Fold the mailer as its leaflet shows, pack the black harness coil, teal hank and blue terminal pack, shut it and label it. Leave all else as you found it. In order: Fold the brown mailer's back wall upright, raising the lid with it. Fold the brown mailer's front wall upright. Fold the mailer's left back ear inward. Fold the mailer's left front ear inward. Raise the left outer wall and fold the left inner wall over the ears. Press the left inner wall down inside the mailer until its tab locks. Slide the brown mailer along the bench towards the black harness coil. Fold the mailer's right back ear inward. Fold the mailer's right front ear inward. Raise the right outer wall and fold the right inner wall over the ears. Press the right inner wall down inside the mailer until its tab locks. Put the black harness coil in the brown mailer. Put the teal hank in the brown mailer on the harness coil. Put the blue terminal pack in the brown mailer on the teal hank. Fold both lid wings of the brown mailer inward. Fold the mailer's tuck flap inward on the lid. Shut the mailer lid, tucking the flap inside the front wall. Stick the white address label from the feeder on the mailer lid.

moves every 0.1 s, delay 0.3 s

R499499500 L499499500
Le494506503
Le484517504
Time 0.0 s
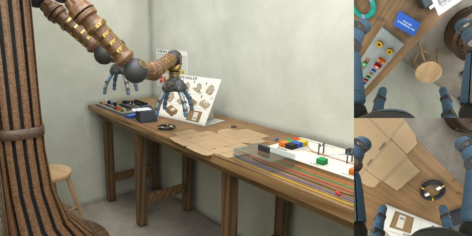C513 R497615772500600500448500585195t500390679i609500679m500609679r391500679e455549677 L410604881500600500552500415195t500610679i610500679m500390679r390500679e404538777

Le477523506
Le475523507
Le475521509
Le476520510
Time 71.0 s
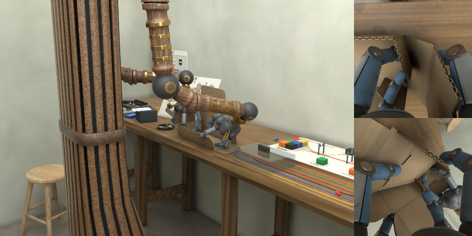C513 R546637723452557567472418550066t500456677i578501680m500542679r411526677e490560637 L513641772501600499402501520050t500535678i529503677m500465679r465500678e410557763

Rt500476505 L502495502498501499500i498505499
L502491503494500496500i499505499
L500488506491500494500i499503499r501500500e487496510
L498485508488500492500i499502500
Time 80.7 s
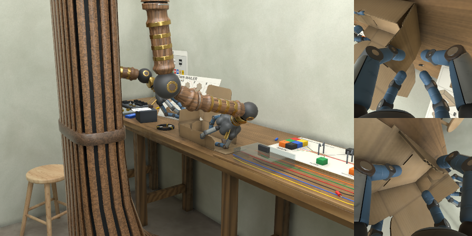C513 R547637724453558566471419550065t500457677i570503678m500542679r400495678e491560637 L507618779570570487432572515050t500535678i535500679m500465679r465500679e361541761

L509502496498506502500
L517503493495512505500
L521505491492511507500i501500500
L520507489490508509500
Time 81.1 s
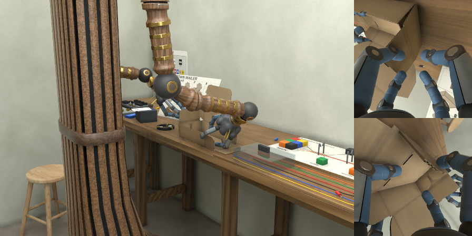C513 R547637724453558566471419550066t500457677i570503678m500542679r400495678e491560637 L507618779570570485432571516050t500535678i535500679m500465679r465500679e363542763

L516509488491505513500
L513511488492501517500
L509515489495498520500e540514502
L506517491498498521500i503498501
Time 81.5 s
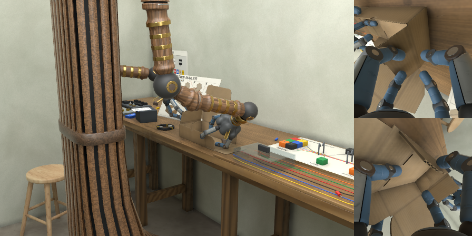C513 R547637724453558566471419551066t500457677i570503678m500542679r400495678e491560637 L516622773555576464424563517050t500535678i534501678m500465679r465500679e380547770

L503512495500498514500
L501505497501499506500
Li505501502
hold
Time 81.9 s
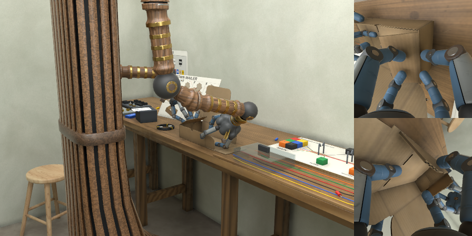C513 R547637724453558566471419551065t500457677i570503678m500542679r400495678e491560637 L518627770535585460411543513050t500535678i532499677m500465679r465500679e395552770

Li506502503
L500502499502499500500
L501505498507499504500i506503503
L503507496513499509500
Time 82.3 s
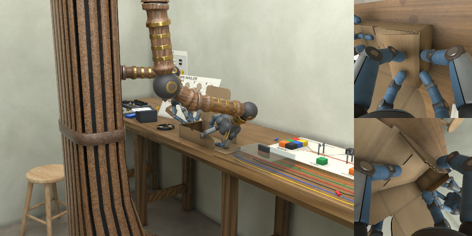C513 R547637724453558566471419551065t500457677i570503678m500542679r400495678e491560637 L518628769533586461409540513050t500535678i533498677m500465679r465500679e396553769

L504509494517499511500
L504510494518498511500
L503512495518498511500i504503502
L503514496517499511500e525506489
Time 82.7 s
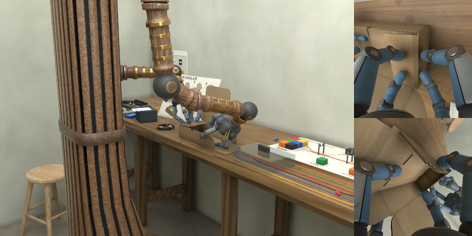C513 R547637724453558566471419551065t500457677i570504678m500542679r400495678e491560637 L518630769525593472406531516050t500535678i535499679m500465679r465500679e400554768

L503516497514499510500t500500501i501503501e525506487
L502518499509499509500i499502500
L501519500504499507500i498502499
L501519501500500505500i497501499
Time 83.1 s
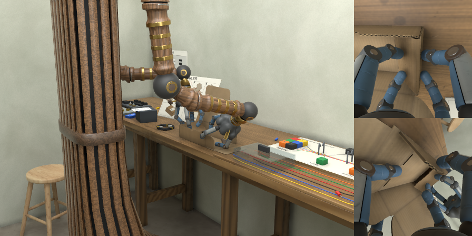C513 R547637724453558567471419550065t500457677i570504678m500542679r400495678e491560637 L519635768510599496403511520050t500535679i539500681m500465679r465501679e410557763

L500512501i496500499
L500504500t500499499
L500501500i497500499
Li497499499
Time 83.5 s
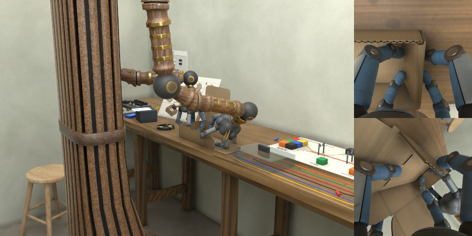C513 R547637724453558567471419550065t500457677i570504678m500542679r400495678e491560637 L519643768500600499402500519051t500535680i537502680m500465679r465501679e417559756

Li496499499
Lr501498500
Lm500502500
Li499500499m500505500r500499500
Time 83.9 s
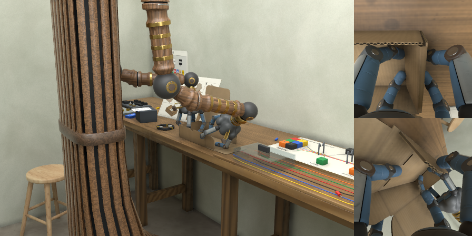C513 R547637724453558567471419550065t500457677i569504678m500542679r400495678e491560637 L519644768500600500402500519051t500535679i536501680m500465679r465501679e417559756

Lm500505500
L499501500t500496499i493500498m500505498r506499498
Lt500487495i481500492m500516492r519499492
L500500500t500479490i470500485m500527485r530500485
Lt500479489i473500485m499525485r531500483
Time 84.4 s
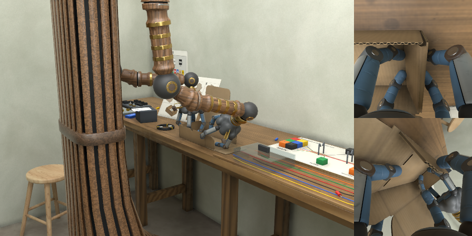C513 R547637724453558567471419550065t500457677i569504678m500542679r400495678e491560637 L519644768500600500402500519045t500534679i532500678m500469678r466500678e417558756

L501499497t500482491i485501492m499515492r525498486
Lt500487494i489500494m500511495r516496492
L502500496t500489495i489501494m500511494
L502500496i488501493m500512493r514495493
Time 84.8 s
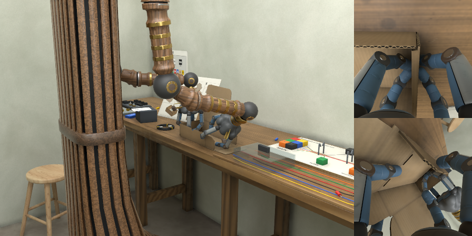C513 R547637724453558566471419551066t500457677i569503678m500542679r400495678e491560637 L518644769500600500402500519014t500521674i512499669m500488669r482503672e416558756

Li488501492m500512492
Lr514494493
Li487502491m500513491
hold
Lr513493493
hold
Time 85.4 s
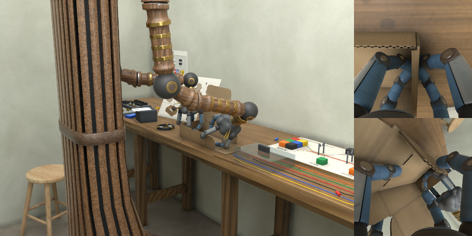C513 R547637724453558566471419551066t500457677i569503678m500542679r400495678e491560637 L519644769500600500402500519014t500522675i511499670m500488669r482503673e416558756

Li486502490m501514490r512492493
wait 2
L500500498500500500500t500490495i485503489r511491494
L499501500
L499502500502500502500i484503488m501515489
L500504499504500503500t500493496i487504490m501513490r507491496
L500505498505500504500t500495498m499505498r505491498e510503483
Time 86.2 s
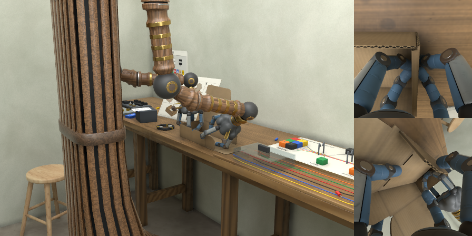C513 R547637724453558566471419551066t500457677i569503678m500542679r400495678e491560637 L518644769500600501402500519014t500521675i511499670m501488669r482503674e416558756

L501505498506500504500t500497498i490505492m499502499r502491499e512503479
L501507498506500504500t500495497i487505491m499505498r505491498e512503481
L501509498505500504500t500492496i484505489m499508496r509491496
L500508499503500502500t500488492i489501494m500511493r520498487
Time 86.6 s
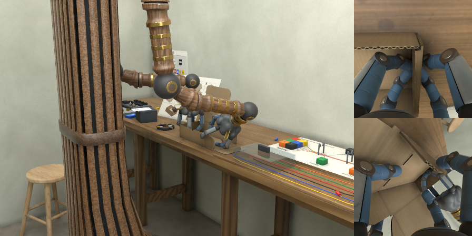C513 R547637724453558567470419550066t500457677i569504678m500542679r400495678e491560637 L518645769495600508402493519014t500522675i511499669m501488669r481503674e420559750

L500507499t500488493i489501495
hold
Lr516496490
hold
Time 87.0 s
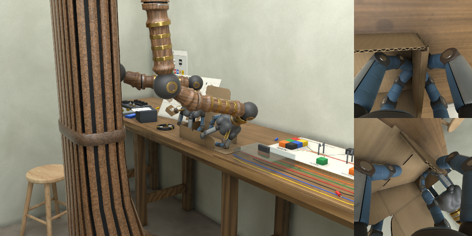C513 R547637724453558567470419550065t500457677i569504678m500542679r400495678e491560637 L518646770492599513402489518013t500520673i511498669m501488669r483503672e423560747

L500501498497500498500
L500498499494500495500
L499495500492500494500
R497505500 L499493500492500494500
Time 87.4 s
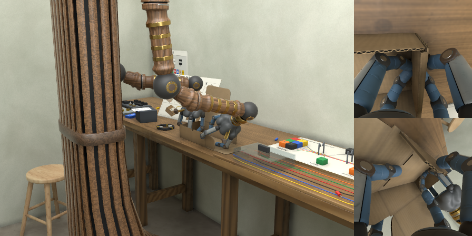C513 R547637724453558567471419550065t500457677i569504678m500542679r400495678e491560637 L518646770492599511402490519013t500520673i511498669m501488669r483504672e422560748

L500495499494500496500i488502492m499512492
R496506499 L500497499r516497490
hold
Lm498513491r515497490
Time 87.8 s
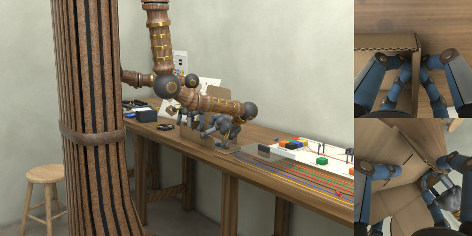C513 R547637724453558567470419550066t500456677i569503678m500542679r400495678e490560637 L518645770499600502402499519013t500519673i512498670m501487670r484503672e417559754

hold
L500500499501500500500
L501502498503500502500i487503491
L501504498504500503500t500491495r515496491
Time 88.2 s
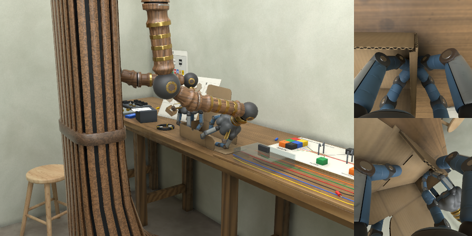C513 R547637724453558567470419550066t500457677i569503678m500542679r400495678e490560637 L518644770500600500402500519013t500519673i512498670m501487670r484503672e416559754

L501505498505500503500
L501505497506499503500
L501505497506499504500
L501505497505500504500i488502492m499512492
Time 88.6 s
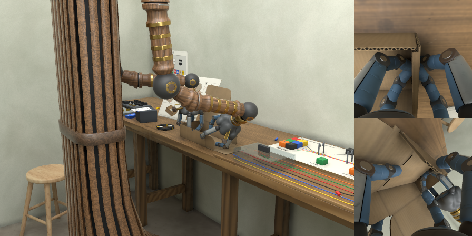C513 R547637724453558567470419550066t500457677i568504678m500542679r400495678e490560637 L518646770497600505402496520013t500520673i511498670m501487670r484504672e419559751

L501505498m499512493
Li489502493
L500505498
hold
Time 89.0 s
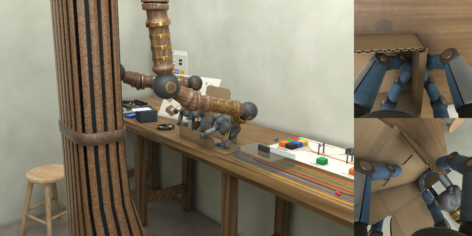C513 R547637724454558567470419550066t500457677i568504678m500542679r400495678e490560637 L518647770491599513402489519012t500520673i511499669m501488669r484504672e423560746

L500504498
L500501498497500497500
L500497498493500495500
L500494499491500494500
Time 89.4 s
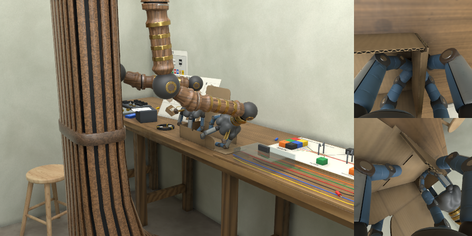C513 R547637724454558567470419550066t500457677i568504678m500542679r400495678e490560637 L518646770491599513402489519012t500520674i511499669m501488669r484504672e423560746

L500492498492500494500e488497516
L500494498495500496500e493497511
Li487502492r515494491e499499503
Li487502491m499513491
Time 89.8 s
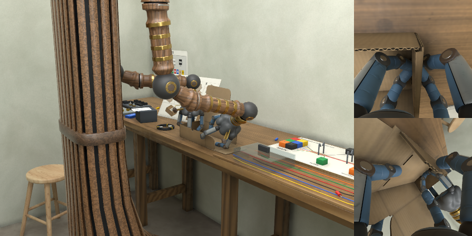C513 R547637724454558567470419550066t500457677i568503678m500542679r400495678e490560637 L518645769499600502402498520013t500520674i512498670m501488670r484504672e417559753

hold
hold
Lr514494491
hold
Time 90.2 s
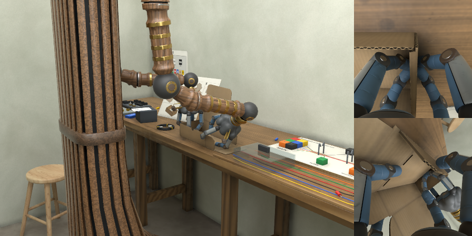C513 R547637724453558567470419550066t500457677i568503678m500542679r400495678e490560637 L518644769500600501402500520013t500520674i512498670m501488670r484504672e416559755

hold
Lt500495498i493501496m499507496r507497496
Lt500501500i499500500m500501500r501500500
Li501500500m500499500r499500500
Lt500501500
L500500498t500500499m500500499r500499499
hold
Lt500499499
Lr501498499
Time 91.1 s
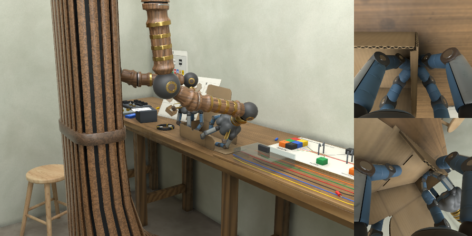C513 R547637724453558567470419550066t500457677i568503678m500542679r400495678e490560637 L519644769500600500402500520017t500522674i514498671m501486671r482505673e416559755

hold
Lt500498499
Lr501497500
hold
Lt500497499
Rt500490503i504500500r508502503 Lr502497499
Rt500486503i507500500r511503503
Rt500481504i508500500r511504503
Rt500476504i502499500r511503502 Lr502497499
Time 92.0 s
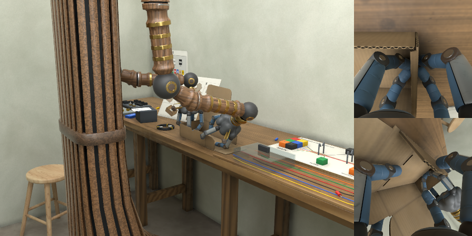C513 R547637724453558567470419550065t500457677i571504678m500542679r402496679e490560637 L519644769500600500402500520017t500522674i514498670m501485671r482505673e416559755

Rt500474505i497499500r509501502
Ri495500500r506500501
R496505499 Li499501499
Rt500492503i494501500r495499498 Lr502497499
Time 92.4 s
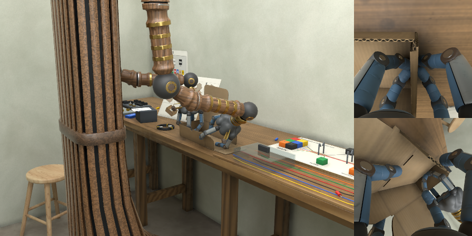C513 R547637724454558567470419550065t500457676i576503678m500542679r407497681e490560637 L519644769500600500402500520017t500522674i514498670m501485671r482504673e416559755

Rt500487504i491501500r493498497
Rt500483505i488501500r491497497
Rt500477505i487500499r497499499 Lt500497498
Rt500474505i487500499r502501501
Ri489499499r507502503
